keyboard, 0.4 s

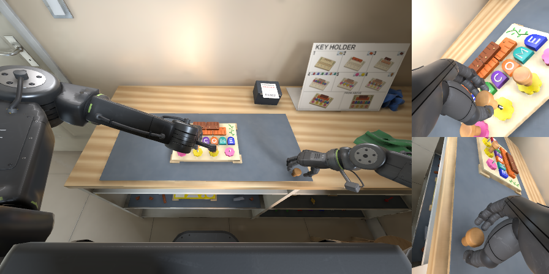R 334 530 230, 1 100 -1, -86 1 51, 41, tips 12 12 104, 20 66 105, 5 66 105, -8 34 56, -18 33 50. L -33 482 319, 0 100 0, -14 0 -99, 19, tips 12 -24 104, 21 -55 105, 4 -56 105, -9 -35 47, -18 -35 43. Base. Head 0 54. Camera 572, 0 81 59, 100 0 0

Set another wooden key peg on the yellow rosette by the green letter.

L> d1 f3 x15
